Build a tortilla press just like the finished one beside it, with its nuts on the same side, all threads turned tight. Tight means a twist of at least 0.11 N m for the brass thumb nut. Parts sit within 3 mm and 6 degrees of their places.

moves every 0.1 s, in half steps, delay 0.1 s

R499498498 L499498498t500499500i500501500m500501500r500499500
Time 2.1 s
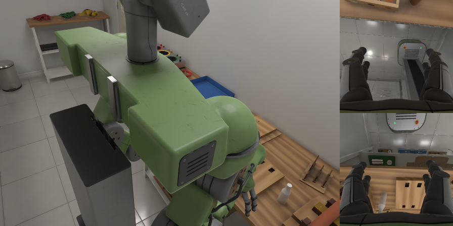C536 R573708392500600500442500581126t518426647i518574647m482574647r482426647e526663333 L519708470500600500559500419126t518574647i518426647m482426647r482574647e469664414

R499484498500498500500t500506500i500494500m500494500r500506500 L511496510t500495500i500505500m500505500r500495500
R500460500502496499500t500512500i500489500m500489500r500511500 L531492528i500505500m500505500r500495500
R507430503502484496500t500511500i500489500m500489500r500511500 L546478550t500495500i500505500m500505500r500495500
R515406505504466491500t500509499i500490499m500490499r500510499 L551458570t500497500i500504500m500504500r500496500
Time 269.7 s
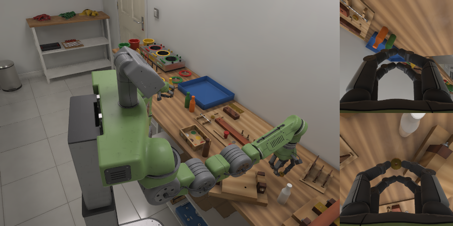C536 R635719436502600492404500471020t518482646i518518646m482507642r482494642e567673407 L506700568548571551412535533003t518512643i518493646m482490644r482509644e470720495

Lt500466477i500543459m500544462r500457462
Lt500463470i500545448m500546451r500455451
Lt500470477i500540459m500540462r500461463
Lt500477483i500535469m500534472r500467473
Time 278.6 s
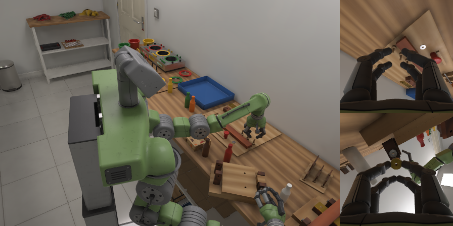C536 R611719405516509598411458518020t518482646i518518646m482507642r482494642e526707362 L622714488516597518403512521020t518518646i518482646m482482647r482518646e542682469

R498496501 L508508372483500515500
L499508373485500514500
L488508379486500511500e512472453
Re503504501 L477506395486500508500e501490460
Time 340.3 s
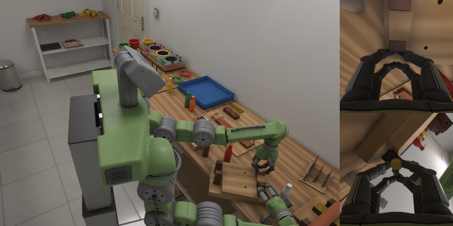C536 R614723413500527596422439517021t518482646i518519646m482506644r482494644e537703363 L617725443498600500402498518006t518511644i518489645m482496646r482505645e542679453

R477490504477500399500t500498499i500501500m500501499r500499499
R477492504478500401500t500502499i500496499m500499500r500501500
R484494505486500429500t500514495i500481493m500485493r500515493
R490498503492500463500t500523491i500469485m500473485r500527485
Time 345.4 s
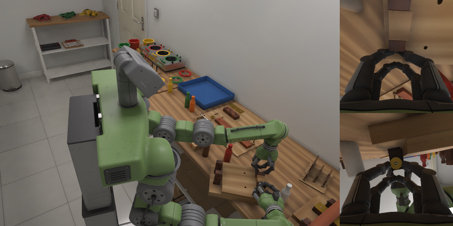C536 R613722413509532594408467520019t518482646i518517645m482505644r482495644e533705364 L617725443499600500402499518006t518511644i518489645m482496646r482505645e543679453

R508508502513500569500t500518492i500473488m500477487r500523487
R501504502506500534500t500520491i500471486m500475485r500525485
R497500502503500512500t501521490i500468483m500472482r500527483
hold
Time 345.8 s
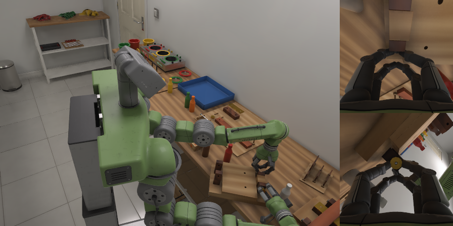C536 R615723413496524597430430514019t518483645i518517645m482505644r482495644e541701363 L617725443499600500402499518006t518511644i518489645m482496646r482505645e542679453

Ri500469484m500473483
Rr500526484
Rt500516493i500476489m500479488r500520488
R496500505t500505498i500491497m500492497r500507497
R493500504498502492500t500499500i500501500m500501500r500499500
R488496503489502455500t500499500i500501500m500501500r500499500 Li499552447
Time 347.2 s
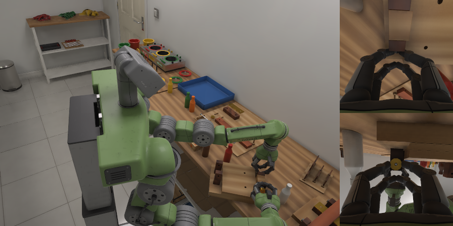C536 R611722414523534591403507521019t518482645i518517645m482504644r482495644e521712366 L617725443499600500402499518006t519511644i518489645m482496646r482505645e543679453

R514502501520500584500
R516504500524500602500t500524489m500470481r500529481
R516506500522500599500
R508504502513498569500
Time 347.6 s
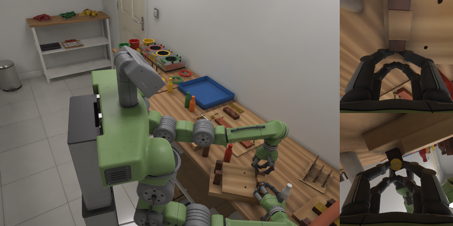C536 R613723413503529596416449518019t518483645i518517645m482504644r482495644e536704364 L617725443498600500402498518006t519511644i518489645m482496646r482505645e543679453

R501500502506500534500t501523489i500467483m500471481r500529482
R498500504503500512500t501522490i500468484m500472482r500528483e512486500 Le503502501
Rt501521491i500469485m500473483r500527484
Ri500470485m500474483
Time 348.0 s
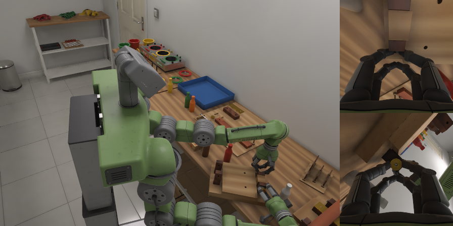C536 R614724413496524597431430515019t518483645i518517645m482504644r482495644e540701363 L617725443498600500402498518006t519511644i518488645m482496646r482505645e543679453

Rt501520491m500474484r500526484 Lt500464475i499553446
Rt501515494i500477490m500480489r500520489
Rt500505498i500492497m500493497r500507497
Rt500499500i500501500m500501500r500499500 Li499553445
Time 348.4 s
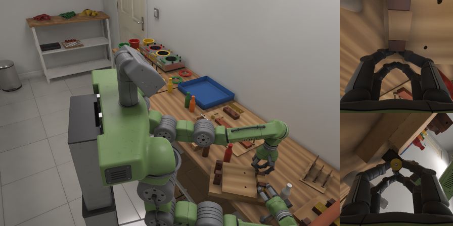C536 R614724413496524597431430515020t518482645i518518646m482505645r482494645e540701363 L617725443498600500402498518006t519511644i518488645m482496646r482505645e543679453

Rt500499500i500501500r500499500
R497498502t500499500i500501500m500501500r500499500
R497498502t500498500i500501500m500502500r500498500
Rt500496500i500504500m500506500r500494500
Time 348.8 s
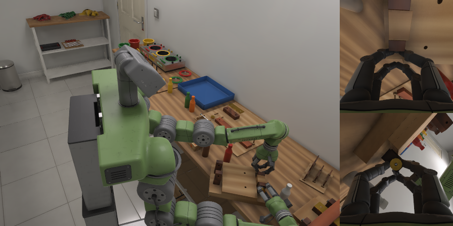C536 R614724413496524597431429514025t517479646i518520646m482507645r482492645e540701363 L617725443498600500402498518006t519511644i518489645m482496646r482505645e543679453

Rt501494501i500505501m500513501r500487501
Ri500503500m500513501r500488501
Rt501499500i500500501m500510501r500491501
R497498502498500497500t500502500i500499500m500506501r500495501
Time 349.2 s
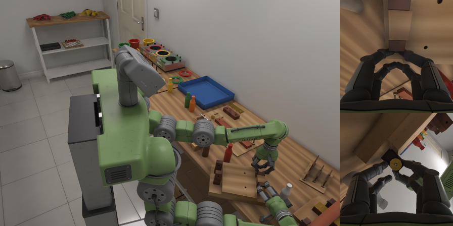C536 R614724413496524597431429514034t518474646i518524646m482520646r482480646e540701363 L617725443499600500402499518006t519511644i518489645m482496646r482505645e543679453

R494494501495500480500t500503500
R491492501493502460500
R487492501489502442500
R485490502484500430500
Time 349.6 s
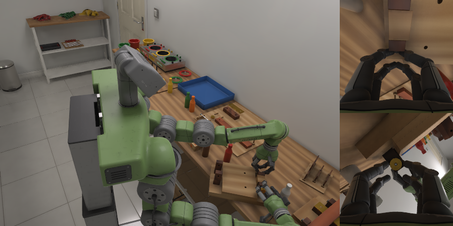C536 R613723413504529596415451519030t518477646i518523646m482522647r482477647e534704364 L617725443498600500402498518006t519511644i518489645m482496646r482505645e543679453

R483492503482500427500
R483494503484500430500
R486496504488500444500
R490498503494500462500t500502500i500498500m500497500r500503500
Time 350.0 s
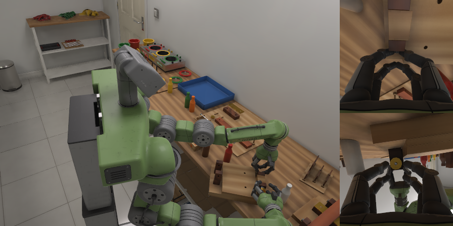C536 R611722414522534591402503522030t518477646i518523646m482523647r482477647e522711366 L617725443498600500402498518006t519511644i518489645m482496646r482505645e543679453

R494500501498500480500t500504500i500495500m500495500r500505500
Rm500495500r500505500
R498498501t500504500i500495500m500495500r500505500
Rt500499500i500498500m500495500r500505500
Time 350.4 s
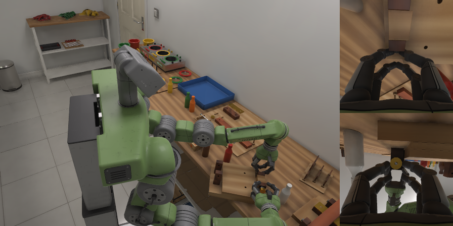C536 R611722413523534591403508522023t518481646i518520647m482518647r482482647e520712366 L617725443499600500402499518006t519511644i518489645m482496646r482505645e543679453

Rt500510496i500484494m500485494r500516494
Rt500522490i500468484m500471484r500530484
Rt500530484i500459474m500463475r500537475
Ri500460475m500472480r500528480
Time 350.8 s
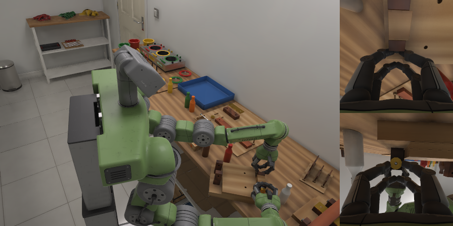C536 R611722414523534591403508522019t518483645i518517646m482505641r482495642e520712366 L617725443499600500402499518006t519511644i518489645m482496646r482505645e543679453

R499498503501500509500t500530484i500459475m500471481r500528481
R502498503502500520500
R504498502506500529500
R504498502508500533500
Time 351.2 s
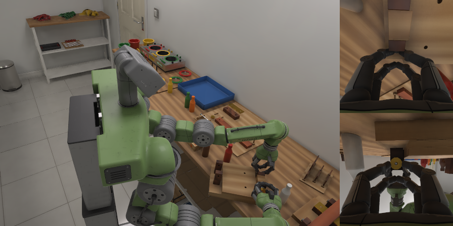C536 R611722414519534592403495522018t518483645i518517646m482505642r482495642e523710366 L617725443498600500402498518006t519511644i518489645m482496646r482505645e543679453

R504500502507500531500
R502498503505500525500
R499498503504500514500
hold
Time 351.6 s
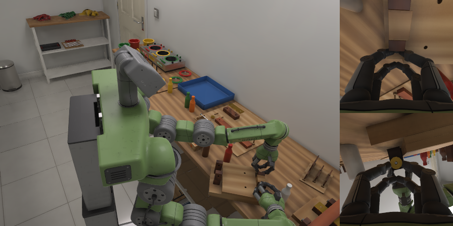C536 R612721414513533594405477521016t518484645i518517646m482505642r482495642e528708365 L617725443498600500402498518006t519511644i518489645m482496646r482505645e543679453

hold
R498504504502500511500
R499506503504500523500
R501506502505500525500
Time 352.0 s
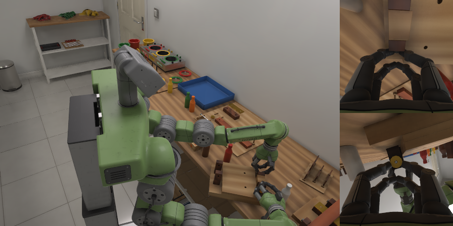C536 R613721413510532594408467520016t518484645i518516646m482505642r482495642e530707365 L617725443498600500402498518006t519511644i518489645m482496646r482505645e543679453

R499506503504500523500
hold
Rt501527486i499459474e507490500
hold
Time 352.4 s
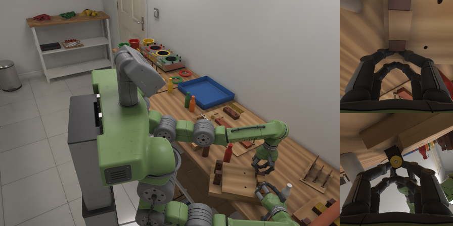C536 R613722413507531595410460520016t517484645i518516646m482505642r482495642e532705364 L617725443498600500402498518006t519511644i518489645m482496646r482505645e543679453

hold
R498506504503500512500
R499506503505500525500
R499514503505498527500i499463477
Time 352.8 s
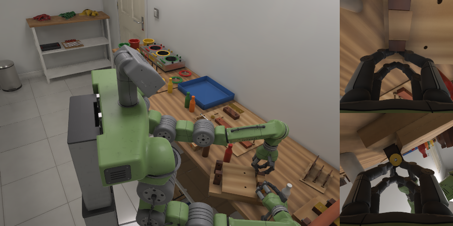C536 R614721413505529595414453519011t517486644i518513644m482505642r482495642e534704364 L617725443498600500402498518006t519511645i518489645m482496646r482505645e543679453

R497514502504498523500
R495514503502500515500
Rt501521489i500468479m500470480r500530480
Rt501515492i500474484m500472483r500527483
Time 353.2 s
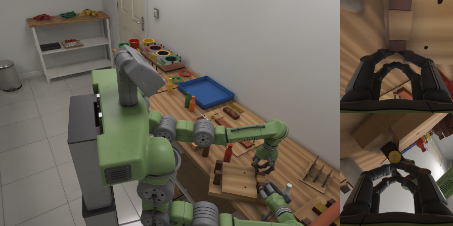C536 R615720414502527596419443517000t517495641i518505642m482505642r482495642e537702364 L617725443499600500402499518006t519512645i518490644m482496646r482505645e543679453

Rt501513494i500477487m500476486r500524486
Rt502509496i500482491m500482490r500519490 Lt499462474
R491522501500498512500t502506498i500486494m500486494r500515494
R494524501503498524500t502503499i500490496m500491496r500510496
R494524501504500526500t502501500i500494498m500495498r500505498
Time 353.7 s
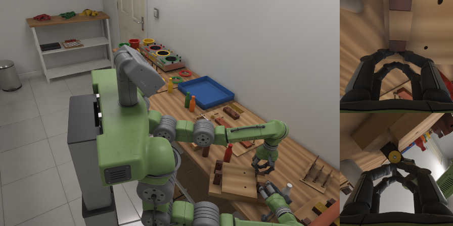C536 R615720413499525597424437516000t517494642i518506643m482505643r482495644e539701363 L617725443499600500402499518006t518512645i518489644m482496646r482505645e543679453

R492522502502500522500t502499501i500497499m500498499r500502499
R489522502499498514500t502497502i500499500m500500501r500499500
Rt502496503i500500501r500501501
Rt502495503i500501501m500500501r500500501
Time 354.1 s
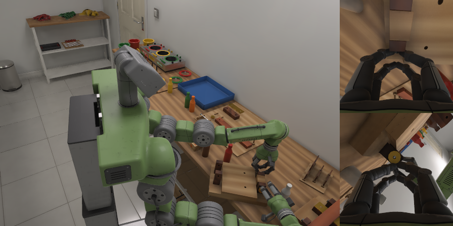C536 R616721413497523597431430515000t516495643i518509645m482507645r482493645e541700363 L617725443498600500402498518006t518512645i518489644m482496646r482505645e543679453

Rt502494503i500501501m500501501r500500501
R489518504t503493503i500501501m500502501r500499501
R489512504i500501501r500498501
R489508504t502493503i500501501
R489508504t502491503i500504501m500504501r500496501
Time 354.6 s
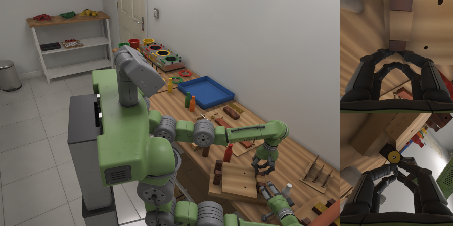C536 R615720413497524597431429515002t516493644i518511646m482509646r482491646e541700363 L617725443498600500402498518006t518512645i518490644m482496646r482505645e543679453

Rt502487503i500509501m500510501r500490501
Rt502484503i500512501m500514501r500487501
Rt502484503r500489500
Rt503486502i500506500
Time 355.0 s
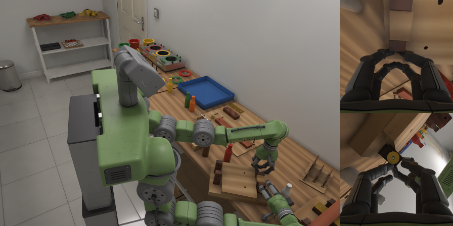C536 R614722413496524597431429515026t517479646i518521647m482521647r482480647e540701363 L617725443498600500402498518006t518512645i518490644m482496646r482505645e543679453

Lt501462472i500551447
Rt501499500
Rt500502500r500499500
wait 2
Rt500501500
hold
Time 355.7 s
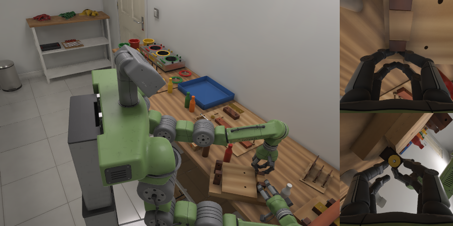C536 R614722413496524597431429515031t519476647i518524647m482523647r482477647e540701363 L617725443498600500402498518006t518512645i518490644m482496646r482505645e543679453

R497498502501500497500i500499500m500499500r500501500
R494498501497500483500m500500499
R488498500493500465500m500500499
R484498500489500446500m500501500
R482498501487500435500m500500501
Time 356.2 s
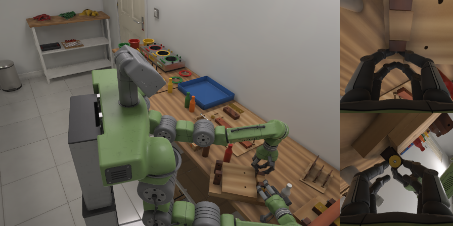C536 R613722413501528596420443517030t519477647i518523647m482523646r482477647e534704364 L617725443498600500402498518006t518512645i518490644m482496646r482505645e543679453

R482500501485500437500
R487500501487500443500
R490498503493500460500
R494498506496500477500t500503500i500497500m500496500r500503500
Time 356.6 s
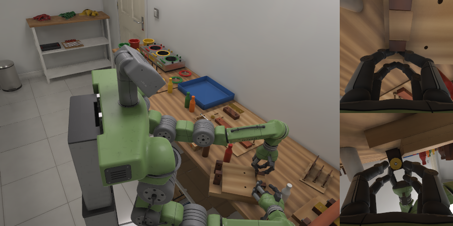C536 R611722413515534593403485521030t519477647i518523647m482523647r482477647e525710365 L617725443498600500402498518006t518512645i518490644m482496646r482505645e543679453

Rt500505500i500495500m500494500r500505500 Lt500461472i500551449
Rt500505500i500495500m500494500r500505500
Rt500505500i500495500m500495500r500505500
Rt500505498i500492497m500492497r500507497
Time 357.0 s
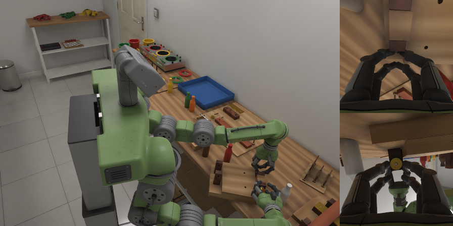C536 R611722414517534593403491521023t519481647i518520647m482517647r482482647e524710365 L617725443499600500402498518006t518512645i518490644m482496646r482505645e543679453

Rt500515494i500477490m500479490r500520491
Rt500524487i500465480m500468481r500531482
Rt500526487i500463479m500472483r500528484
Rt500527487i500462479r500524486
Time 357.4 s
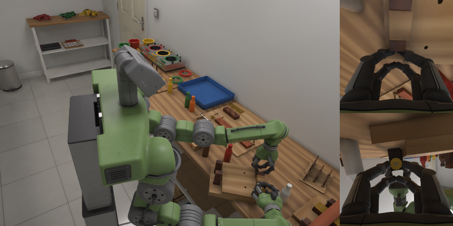C536 R611722414517534593403491521019t519483646i518518646m482504641r482494641e524710366 L617725443499600500402498518006t518512645i518490644m482496646r482505645e543679453

R500500500502500515500
R502500499506498529500
R504502500506498534500
R504502500507500531500
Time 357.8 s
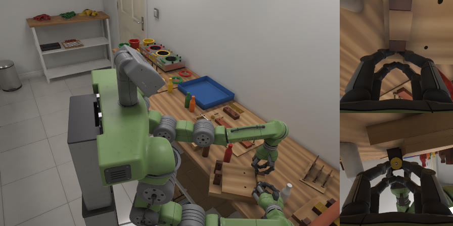C536 R612722414512533594405477520018t518483646i518517646m482504641r482495642e529708365 L617725443499600500402498518006t518512645i518490644m482496646r482505645e543679453

R500502500504500519500
R496502500501500509500
hold
R497500502
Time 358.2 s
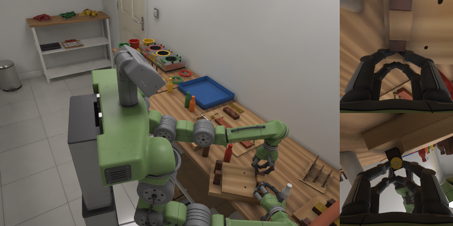C536 R612722413508532594408465519019t518483646i518518646m482504641r482495642e530707365 L617725443498600500402498518006t518512645i518490644m482496646r482505645e543679453

hold
R498498501501500502500
R500500500503500512500
R502500499504500523500
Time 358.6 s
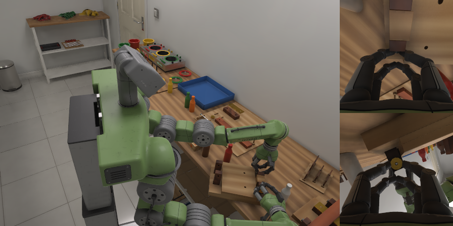C536 R612723413506531595410460519019t518483646i518518646m482504641r482495642e531706364 L617725443498600500402498518006t518512645i518490644m482496646r482505645e543679453

R502502499506500526500
R500500500505500525500
hold
R498498501500500504500
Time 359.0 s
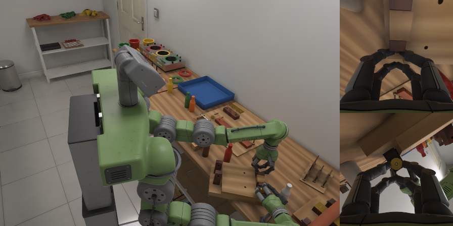C536 R613723413502529596417448517018t518483646i518518646m482504641r482495642e535705364 L617725443498600500402498518006t518512645i518490644m482496646r482505645e543679453

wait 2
Rt501529484i499457473m500472481r500528481
Rt501535479i499451464m500465473r500535473
R497498502500500504500t501536478i499450462m500464472r500536472
R498500501503500517500i499450462
R500500500505500527500i499450462m500464472
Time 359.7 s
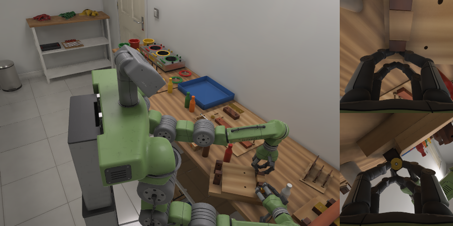C536 R613723413501528596418446517018t518484646i518518646m482504641r482495641e536704364 L617725443498600500402498518006t518512645i518489644m482496646r482505645e543679453

R503502501507500531500
R502502499506500526500
R500500500505500516500
hold
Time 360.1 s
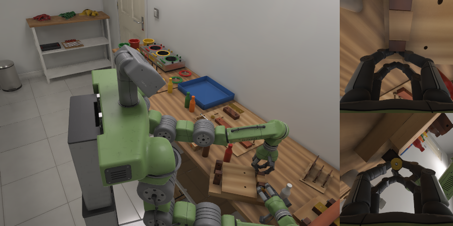C536 R614724413496524597430430514018t518484645i518518646m482504641r482495641e540702363 L617725443498600500402498518006t518511644i518488645m482496646r482505645e543679453

Lt500463473i500553446
hold
Rt501528485i499458474m500471480r500529480 Lt500471482i500546463m500545460r500455461
Rt500510496i500484494m500489495r500511495 Lt500489495i500519491m500519490r500481490
Rt500499500i500500501m500500501r500500501 Lt500501500i500500501m500500501r500500501
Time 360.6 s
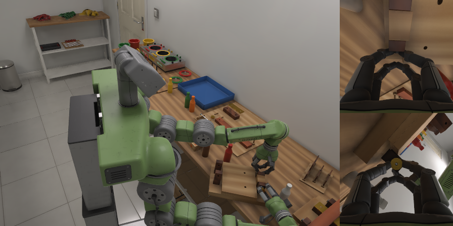C536 R614724413496524597430430514018t518484646i518518646m482504642r482495641e540702363 L617725443498600500402498518007t518511644i518488646m482496646r482505646e543679453

Rt500499500i500501500m500501500r500499500 Lt500501500i500499500m500499500r500501500
Rt500499500i500501500m500501499r500499499 Lt500502500i500499499m500499499r500501499
R497498502t500499500i500501499m500501499r500499499 Lt500502500i500499499m500499499r500501499
Rt500495500i500504500m500506501r500494501 Lt500503500i500498499m500498499r500502499
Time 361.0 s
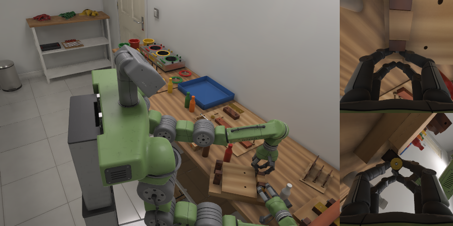C536 R614724413496523597431429514023t518481646i518520647m482507642r482492642e540702363 L617725443498600500402498518012t518513644i518485646m482493647r482507646e543679453

Rt500494501i500504500m500512503r500489503 Lt500503500
Rm500513503r500488503
Rt500499501i500501500m500511503r500490503 Lt501502500
Rm500507502
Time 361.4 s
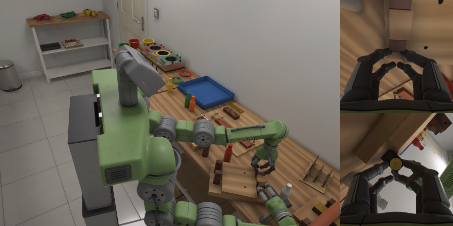C536 R614724413496523597431429514033t518475647i518524647m482519645r482480645e540702363 L617725443499600500402499518017t518516644i518483646m482491646r482509646e543679453

hold
Rr500498501 Li500501500
Rm500501500 Li500502500
Rr500499500
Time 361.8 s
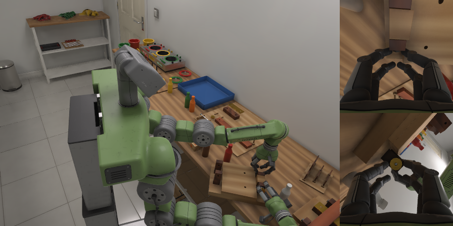C536 R614724413496523597431429514032t518476647i518524647m482523646r482477647e540702363 L617725443499600500402499518018t519517644i518483646m482491646r482509646e543679453

R496498498t501498500i500502500m500503500r500497500 L497494502t499499500i500501500
R493494481t501493500i500507500m500508500r500492500 L497476507
R488492465495500499500t500492500i500508500m500509500r500491500 L498456515t500502503i500501501m500502501r500499501
R489488474475498489500 L495448538504500495500t500500503i500503501m500504501r500497501
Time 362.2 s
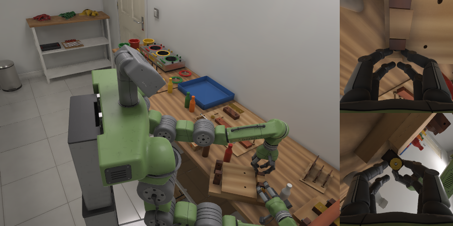C536 R613723409496525597430430515043t519470647i518529647m482529647r482471647e539702362 L617721444499600500402499518016t518517645i518485646m482492646r482509646e543676454

R491482493454494481500 L492450568508500490500t500499502i500504501
R494480513442488477500e502486511 L483460601512502488500t500495500i500505500m500503500r500495500e473496537
R496482521439486476500e508496514 L478466623515502486500t500494500i500506500r500496500e463504543
R498482524439484476500 L468472631519502484500t500494500i500506500e457518544
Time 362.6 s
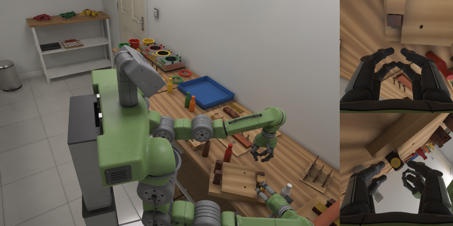C536 R612721409496560580419451533048t518468647i518532647m482532647r482468647e539699366 L615712464508599508402506519008t518513647i518490647m482493648r482507647e537676461

R498484524438482479500 L463474629519502484500t500495500i500506500e456530543
R499482526439480480500 L455474624519502484500t500494500m500503499
R497486530440478485500 L450480623519500484500t500494500
R499484533439476487500 L443480623519500484500t500494497i500509496m500511495r500490495
